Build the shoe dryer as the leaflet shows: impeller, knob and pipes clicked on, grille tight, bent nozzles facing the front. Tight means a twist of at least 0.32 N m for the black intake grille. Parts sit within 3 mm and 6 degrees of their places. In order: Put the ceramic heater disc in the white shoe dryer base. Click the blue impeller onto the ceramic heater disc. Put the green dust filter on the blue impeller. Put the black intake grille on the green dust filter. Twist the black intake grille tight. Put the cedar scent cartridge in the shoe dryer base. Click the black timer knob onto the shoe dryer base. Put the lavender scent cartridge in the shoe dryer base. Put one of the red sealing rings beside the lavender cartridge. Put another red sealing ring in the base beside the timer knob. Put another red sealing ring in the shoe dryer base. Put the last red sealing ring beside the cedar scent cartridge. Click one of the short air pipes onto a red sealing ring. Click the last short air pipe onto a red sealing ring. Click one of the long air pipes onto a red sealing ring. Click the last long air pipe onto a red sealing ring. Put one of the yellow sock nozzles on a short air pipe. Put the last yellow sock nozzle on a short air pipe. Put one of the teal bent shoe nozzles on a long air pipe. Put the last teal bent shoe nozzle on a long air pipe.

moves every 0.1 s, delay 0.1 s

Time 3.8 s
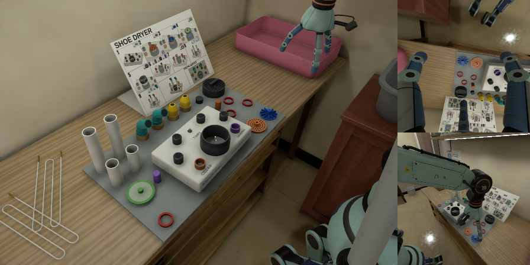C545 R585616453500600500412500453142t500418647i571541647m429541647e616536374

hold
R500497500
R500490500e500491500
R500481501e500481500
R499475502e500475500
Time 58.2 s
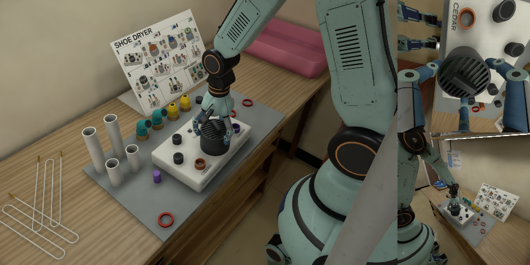C545 R513658411500600500448500585091t500447647i548524647m455528647e550523379

hold
Ri473491496m520482496
Rt500514499i480492498m515487498
Rt500505500i493497500m505495500
Rt500499500i501500500m499501500
Rt500497500i503501500m497502500
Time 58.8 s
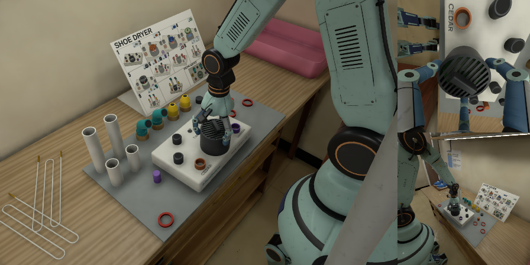C545 R513658411500600500450500587091t500447647i549525647m455528647e550524379

Rt500495500i504502500m496502500
Rt500493500i505505500m493502500
Ri502505500
Rt500497500m496501500
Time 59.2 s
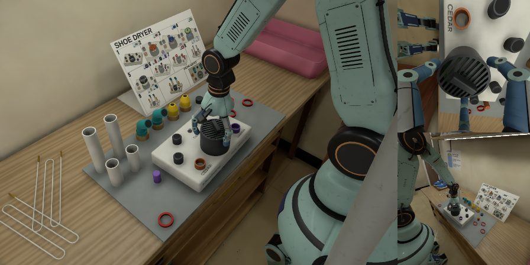C545 R513658411500600500452500588101t500441647i553527647m451530647e550523379

R500499500
R500495500
R500490500
R500481500t500500499m500499499
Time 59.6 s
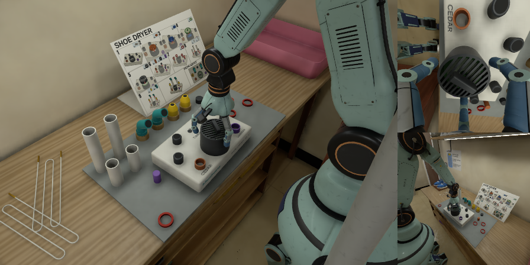C545 R513657411500600500452500588107t500439647i553530647m447531647e551523378

R500475500
R500477500
R500485500
R500493500
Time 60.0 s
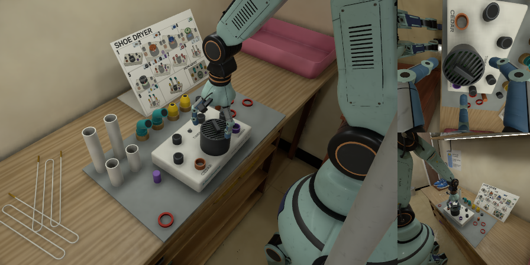C545 R513648411500600500452500588106t500439646i553530647m447530646e557520374

hold
hold
R500496504500499500500t500506500i496498499m506497500
R501492512500497500500t500512500i491495499m511494500
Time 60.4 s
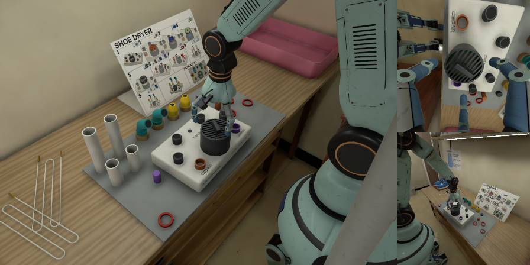C545 R513646411500600500452500588106t500439646i553530647m447530646e558519373

R502496526500492500500i490495499m511494500
R504503540500488500500t500508500i489494500m511494500
R505509548500485500500t500504500i489494500m511494500
R505513550500485500500t500504500i489494500m511494500
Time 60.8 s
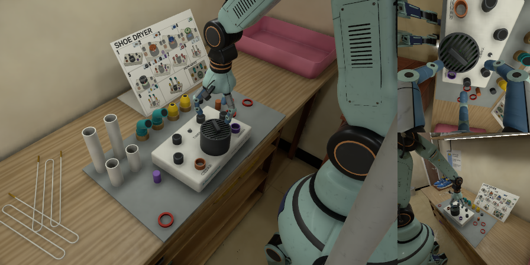C545 R514645422500600499442500582083t500450646i544525646m458524646e557521377

R505515551501484500500t500510500i490494500m510494500
R505517551501484500500t500512500i490494500m510494500
R505519550501485499500t500512500i491495500m504498500
R505521550501485499500t500511500i496498500m504498500
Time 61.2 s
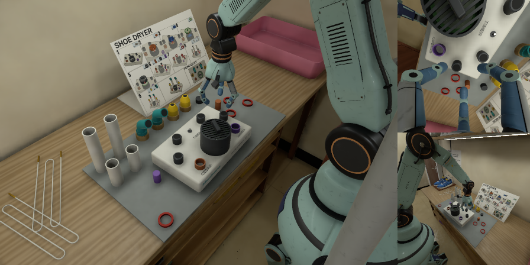C545 R516651444500600499424501566059t500459646i532518646m470517646e552529392

R504523549501485500500t500504500i497498500m502499500
R504526546501486500500t500504500
R504529538502488500500i496497499m504498499
R503530531502490501500t500508497i489493496m511494496
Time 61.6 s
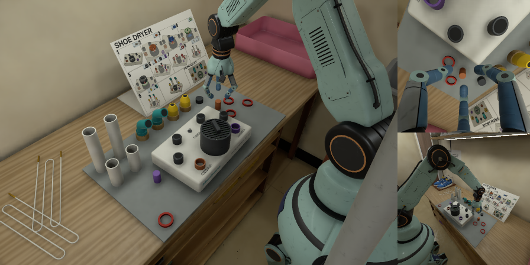C545 R518661465501600498412501547046t500468646i526515646m474515646e549541408

R501525519501494501500t500502499i497498499m503498499
R501518509t500508498i491495497m508495497
R500509502t500497502i506504503m494503503
R500504500
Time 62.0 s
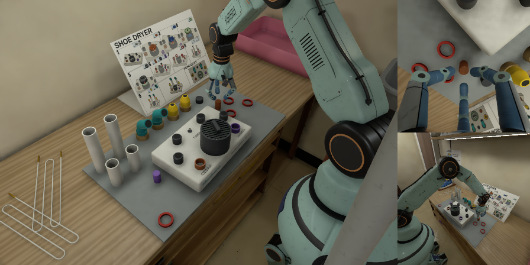C545 R519672474500600499408500538032t500473645i520511644m480512644e547551416

hold
R500501500
hold
hold
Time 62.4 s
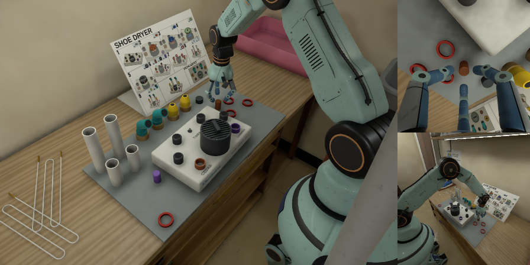C545 R519673474500600500408500539042t500471647i525514647m475515647e547551417

R499507499t500505500i495497500m505497500
R499513499500499499500
R500513499t500505500i495497500m505497500
R500509500500500500500t500505500i495497500m505497500
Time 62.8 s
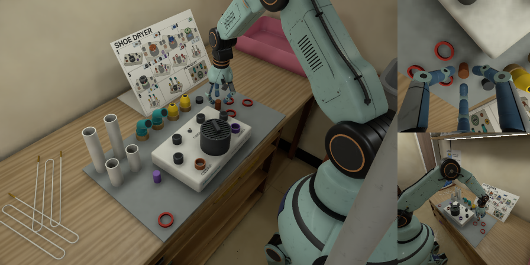C545 R519676474500600500408501538036t500474647i523513647m478513647e546553418

R500505500t500505500i495497500m505497500
Rt500505500i495497500m505497500
Rt500505500i495497499m505497499
Rt500505500i495497499m505497499
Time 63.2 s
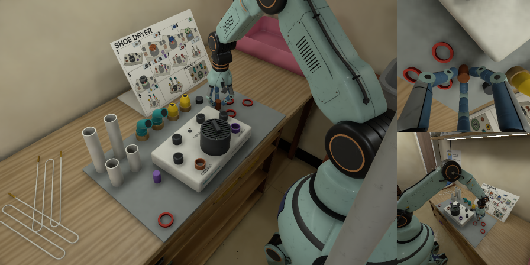C545 R519679474500600500408501538024t500480647i517510647m483510647e546554418

Rt500501500i498499499m502499499
Rt500504497i493496496m507496496
R500499500t500508495i488493493m512493493
R500492500t500511494i485492492m515491492
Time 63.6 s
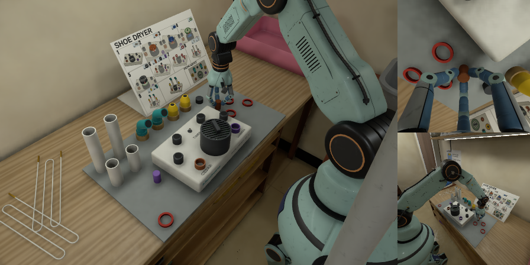C545 R519678474500600500408501538020t500481646i515509647m485509647e546554418

R500484498i486493493m514492493
R498472490500498500500t500510496
R495464479500495500500
R493462468500493500500
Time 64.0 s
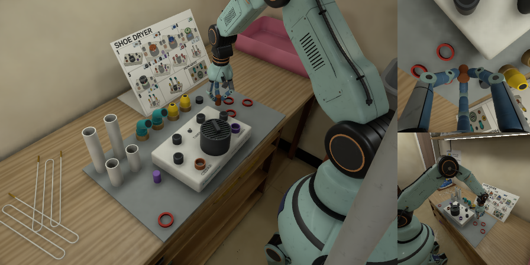C545 R518669471500600500407500536019t500482646i515508646m485508646e547549415

R492466460499491500500
R491470456499490500500
R490472454499490500500
R489474453499490499500
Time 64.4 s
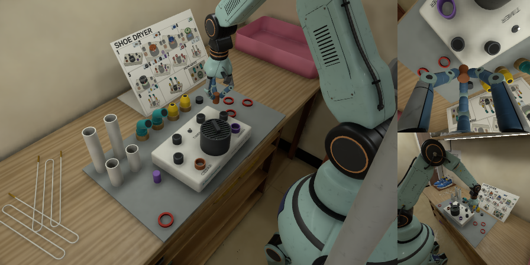C545 R515655453500600500403500523019t500482646i515508646m485508646e549535400

R489475452499489499500
R489476452499489500500
R489477451499489500500
R489479450499489500500
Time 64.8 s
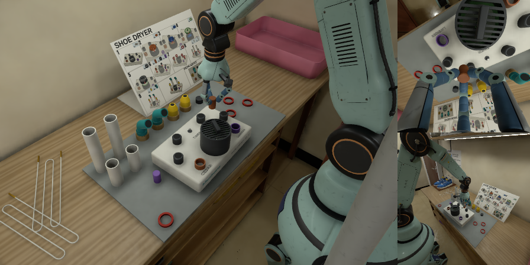C545 R510644433500600500400500507019t500482646i515508646m485508646e553525385

R489481449499489500500
R489486448499488500500
R488493447499488500500
R488505449499489500500
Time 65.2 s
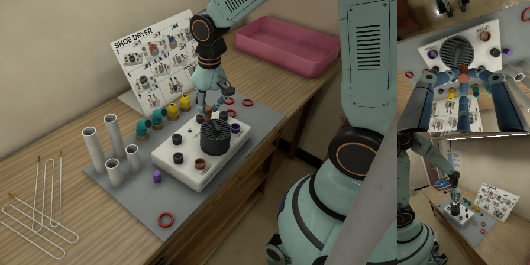C545 R505636410501600501401501490019t500482646i515508646m485508646e558518371

R489517452499489500500
R491531463499491500500
R493541474499494500500
R496539486
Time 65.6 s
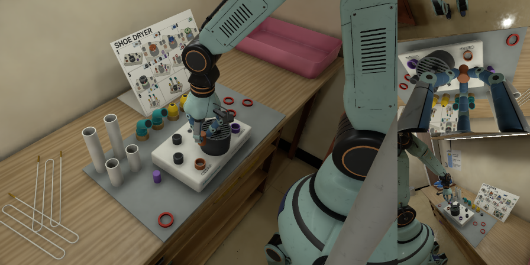C545 R501646392501600501403501476019t500482646i515508646m485508646e556518367

R499531494499499501500
R499519498
R500509500
R500504500
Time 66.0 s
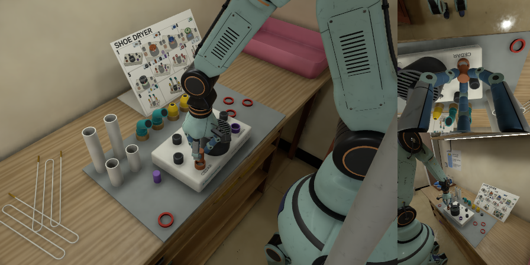C545 R500657389501600500403500474019t500482646i515508646m485508646e546523370

hold
hold
hold
R501501500501500500500
R501503500502500501500
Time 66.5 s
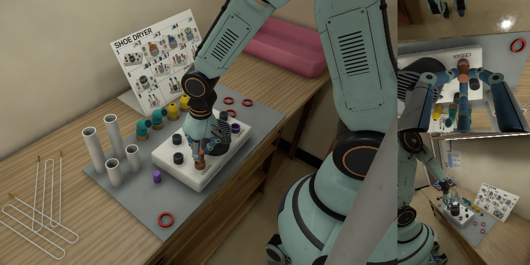C545 R500658389500600500403500474019t500482646i515508646m485508646e545523370

R500507500
R500510500
R500512500
R500512500i487492494
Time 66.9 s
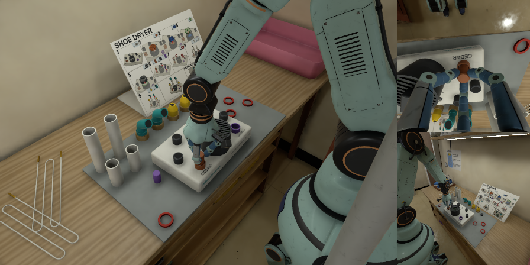C545 R501662389499600501403500474019t500482646i515508646m485508646e544524371

R500509500
R500505500
R500502500
hold
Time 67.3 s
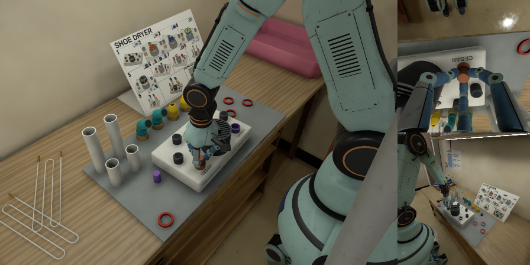C545 R501665389499600501403500474019t500482646i515508647m485508646e541526372

hold
R500502500t500505498i493496497m507496497
R500503500t500499500i499500500m501500500
R500502500t500498500i502501500m498501500
R500499500t500496500i504502500m497502500
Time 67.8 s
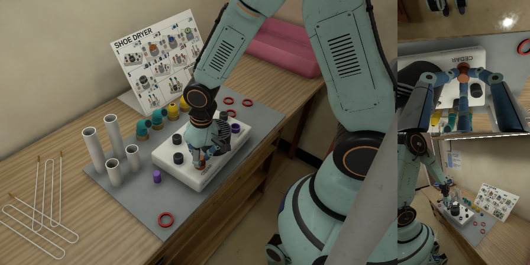C545 R501665389499600501403500474020t500481646i515508647m484509647e540526372

R500493500t500490500i511506500m490506500
R500484501t500485500i514509499m486508499
R500470503t500489500i511507500m489506500
R500460508t500495500i506504500
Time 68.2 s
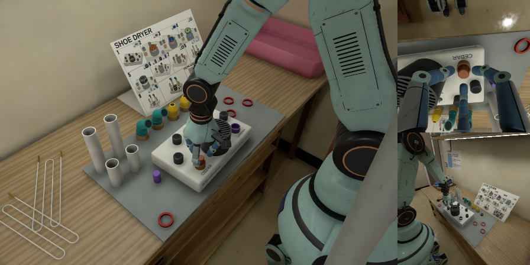C545 R501660389499600501403500474044t500469646i526515646m475515646e543524371

R501462521500499500500m498501500
R501470534500498499500
R499482545500498499500
R499493551500498499500
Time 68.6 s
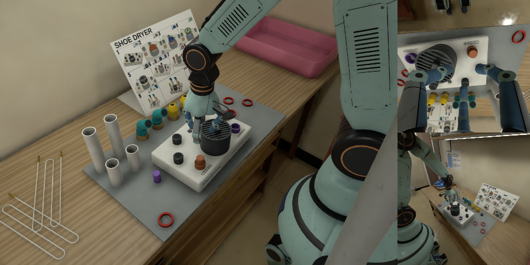C545 R501645400499600501404500472051t500467646i529517647m471516646e554519369

R500502553
R500508553500498500500
R500512552
R500515552501498500500
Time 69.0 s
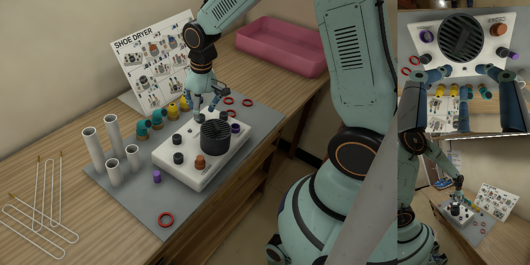C545 R501646424500600500405500469051t500467646i529517647m471517646e550524379

R500516550501498500500
R500517550501498500500
R500519550501498500500
R499520549501498500500
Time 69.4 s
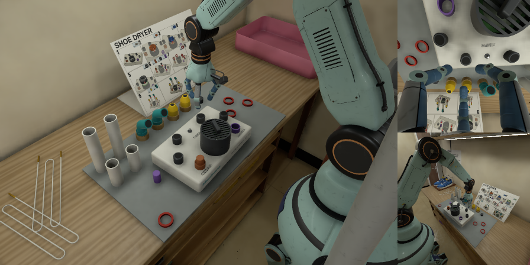C545 R501653446500600500406500467051t500467646i529517647m471517646e544533393

R499521549501498500500
R500522549501498500500
R500524548
R499526546501499500500
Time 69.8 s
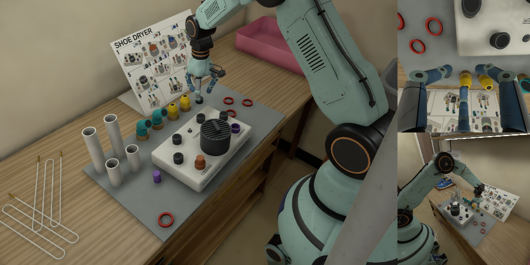C545 R501662467500600499407500464051t500467646i529517647m471517646e541546408

R499528540501498500500
R500529533
R499524520501499500500
R499517509
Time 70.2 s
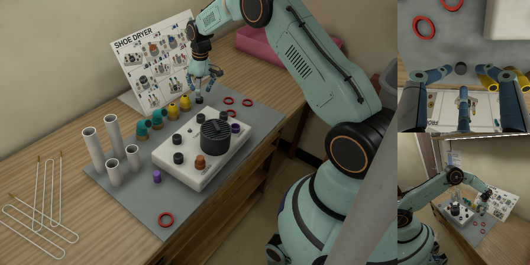C545 R501674484501600499408500462051t500467646i529517647m471517646e538563420

R500509503
R500504501
R500502500
hold
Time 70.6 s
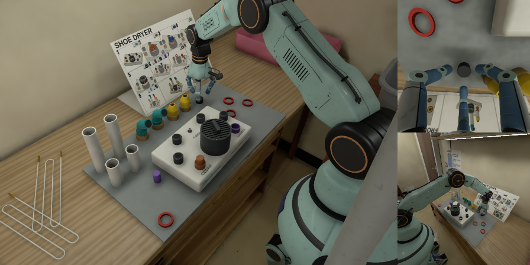C545 R501678485501600500408500461051t500467646i529517647m471517646e538567422

hold
hold
R499508500t500504500i496498500m504498500
R499515500
R500514500t500504500i496498500
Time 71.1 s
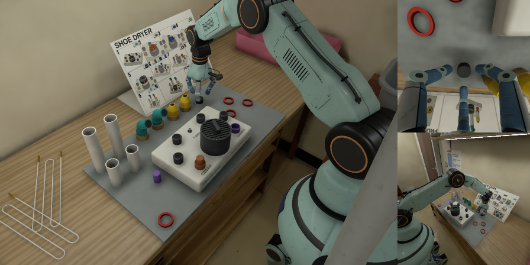C545 R501679485500600500408500461050t500467646i529517647m471516646e537568423

R500509500t500504500i496498500m504498500
R500505499t500504500i496498500m504498500
Rt500504500i496498500
Rt500504500i496497500m504498500
